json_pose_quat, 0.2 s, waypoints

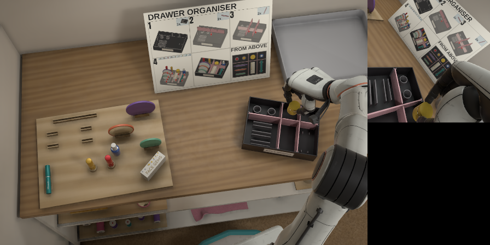R 510 -334 99, -1 -1 -100, 98 20 -1, 17, tips 22 40 176, 22 92 178, 9 64 89, -15 61 79, -31 59 72. Base. Camera 55 246 1391, 38 -15 -91, -39 -92 -1
{"arm": {"position": [0.510, -0.334, 0.099], "rotation": [0.003, -0.632, -0.775, 0.006], "gripper": 0.017, "thumb": [0.022, 0.040, 0.176], "index": [0.022, 0.092, 0.178], "middle": [0.009, 0.064, 0.089], "ring": [-0.015, 0.061, 0.079], "little": [-0.031, 0.059, 0.072]}, "base": [0.000, 0.000, 0.000]}

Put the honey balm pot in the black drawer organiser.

{"arm": {"position": [0.510, -0.332, 0.098], "gripper": 0.001, "thumb": [0.022, 0.048, 0.174], "index": [0.023, 0.083, 0.175], "middle": [0.009, 0.063, 0.089], "little": [-0.030, 0.059, 0.073]}}
